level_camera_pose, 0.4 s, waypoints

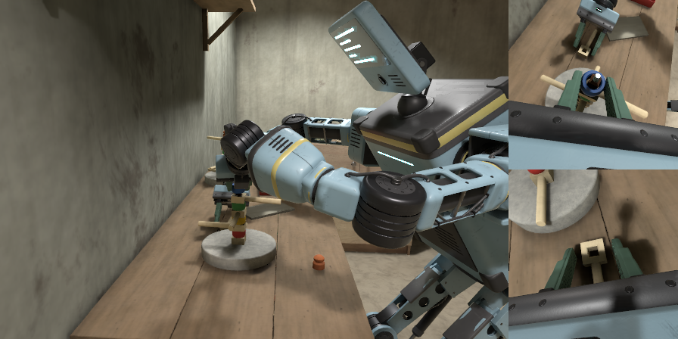R -80 422 1092, -11 63 -77, -99 0 14, 53. L -38 258 921, -8 64 76, 99 -1 12, 33. Base. Camera 1225, 0 23 97, 100 0 0
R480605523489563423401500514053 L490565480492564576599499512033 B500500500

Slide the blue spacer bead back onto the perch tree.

R480606522489563423401500514023 L490567480491565576599499512043
